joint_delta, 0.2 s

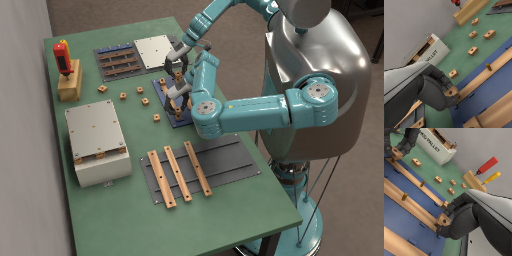R joints 78 76 -85 128 50 -54 48, 451 -285 47, 0 -1 -100, 96 27 0, 25, tips 16 23 125, 21 62 125, 4 63 125. L joints 83 -2 -91 96 40 -105 109, 454 -64 46, 0 1 -100, -96 -27 -1, 17, tips 15 -28 124, 21 -60 125, 4 -61 125. Torso joints 289. Base. Camera 446 1015 1016, -3 -71 -70, -100 4 0

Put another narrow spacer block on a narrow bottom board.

R495499498498494504502485t500510498i500494499m500496499 L497500497498497503500485t501488497i499509497m500505498 B500500500
